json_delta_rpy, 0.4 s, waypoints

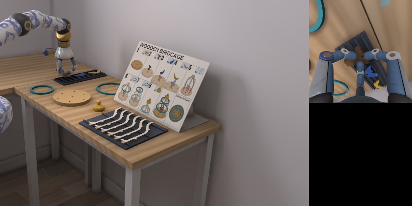R 617 334 836, -1 1 -100, 82 57 0, 19, tips 0 -19 132, 15 8 133, -14 7 133. Base. Camera -220 -1385 1478, 60 70 -38, 78 -63 6

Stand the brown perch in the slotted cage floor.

{"arm": {"position": {"x": 0.0, "y": 0.0, "z": 8.0}, "rotation": {"roll": -0.1, "pitch": 0.4, "yaw": -0.4}, "grip": 0.02, "thumb": {"thumb_x": 0.0, "thumb_y": 1.0, "thumb_z": -0.7}, "index": {"index_x": -3.9, "index_y": -1.2, "index_z": -2.0}, "middle": {"middle_x": 2.3, "middle_y": -0.6, "middle_z": -1.3}}}
